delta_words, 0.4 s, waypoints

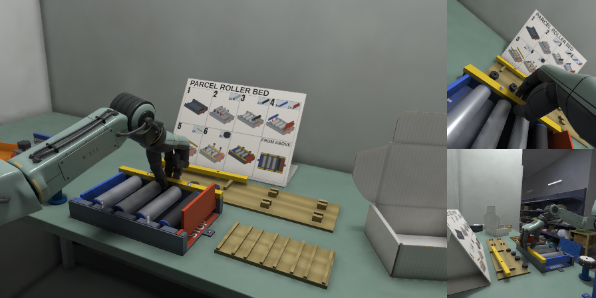R -119 401 828, 8 99 14, 39 -16 91, 15, tips 20 38 149, 31 73 151, 9 72 150, -14 52 68. Camera 1283, 2 35 93, 100 -6 0

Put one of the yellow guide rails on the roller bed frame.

R right 1 up 15 away 1 open 11t500494500i500506500m500507500r500499503
